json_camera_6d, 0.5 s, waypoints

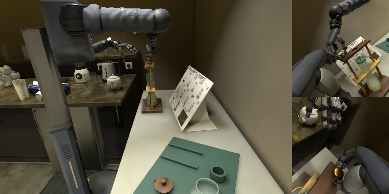R 26 -267 1195, 7 93 37, -11 -36 93, 31, tips 15 24 124, 24 70 125, 6 70 125, -10 40 66, -21 39 59. L -126 -298 1278, 45 89 -8, -71 40 58, 96, tips 15 12 123, 21 -106 124, 4 -106 125, -13 -107 122, -28 -104 102. Camera 1383, -7 -93 -37
{"right": {"position": [0.026, -0.267, 1.195], "rotation": [-0.991, 0.104, -0.078, -0.111, -0.358, 0.927], "gripper": 0.031, "thumb": [0.015, 0.024, 0.124], "index": [0.024, 0.070, 0.125], "middle": [0.006, 0.070, 0.125], "ring": [-0.010, 0.040, 0.066], "little": [-0.021, 0.039, 0.059]}, "left": {"position": [-0.126, -0.298, 1.278], "rotation": [-0.549, 0.208, -0.809, -0.705, 0.404, 0.583], "gripper": 0.096, "thumb": [0.015, 0.012, 0.123], "index": [0.021, -0.106, 0.124], "middle": [0.004, -0.106, 0.125], "ring": [-0.013, -0.107, 0.122], "little": [-0.028, -0.104, 0.102]}}

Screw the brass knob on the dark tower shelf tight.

{"right": {"position": [0.028, -0.267, 1.196], "rotation": [-0.542, 0.344, -0.767, -0.837, -0.143, 0.528], "gripper": 0.020, "thumb": [0.015, 0.028, 0.124], "index": [0.024, 0.061, 0.125], "middle": [0.006, 0.061, 0.125], "ring": [-0.010, 0.040, 0.066], "little": [-0.021, 0.039, 0.059]}, "left": {"position": [-0.126, -0.297, 1.279], "rotation": [-0.550, 0.207, -0.809, -0.706, 0.403, 0.583], "gripper": 0.096, "thumb": [0.015, 0.012, 0.123], "index": [0.021, -0.106, 0.124], "middle": [0.004, -0.106, 0.125], "ring": [-0.013, -0.107, 0.122], "little": [-0.028, -0.104, 0.102]}}
